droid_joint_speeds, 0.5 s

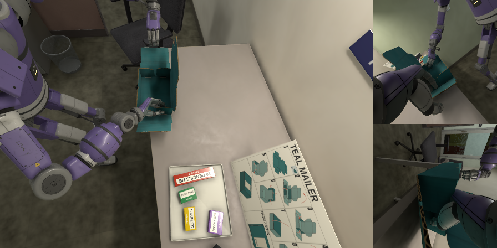R joints 40 49 -51 111 18 -21 -44, 501 -116 39, 86 -4 -51, 2 100 -5, 0, tips 14 41 124, 19 54 125, 5 52 125, -13 51 121. L joints 78 53 -55 71 116 -84 -86, 493 261 124, -2 -18 -98, 9 98 -18, 40, tips 15 -20 124, 21 -74 125, 4 -74 125, -12 -75 122. Torso joints 455. Base. Camera 480 -537 810, 15 40 -91, 98 -16 9

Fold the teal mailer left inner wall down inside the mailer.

[0.00, 0.00, 0.00, 0.01, 0.00, -0.01, 0.00, 1.00, 0.000, 0.000, 0.000, 0.000, 0.000, 0.000, 0.000, 0.000, 0.000, 0.000, 0.000, 0.000, 0.11, -0.06, 0.01, -0.61, -0.02, -0.31, -0.44, 0.58, 0.000, 0.000, 0.000, 0.000, 0.000, 0.000, 0.000, 0.000, 0.000, 0.000, 0.000, 0.000, -0.002, 0.000, 0.000, 0.000]
